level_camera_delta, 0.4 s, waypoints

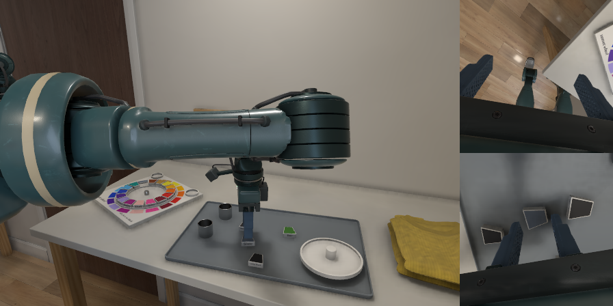R 35 404 631, -1 100 0, -1 0 100, 39. L -614 229 836, 0 100 0, 100 0 3, 110. Base. Camera 450, -1 32 95, 100 2 0

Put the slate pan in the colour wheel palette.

R499524500 L500500500 B500500500
